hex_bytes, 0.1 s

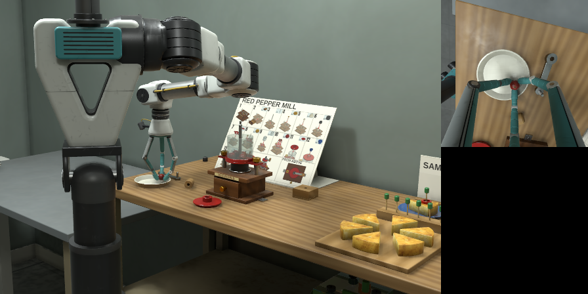R -198 542 1985, 0 100 0, 86 0 50, 17, tips 0 -14 199, 13 7 199, -14 8 199. Base. Camera 566, 0 21 98, 100 -1 0

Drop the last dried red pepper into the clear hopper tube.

7EC7F16F6800800800FBD800800800800800800800800800800800800
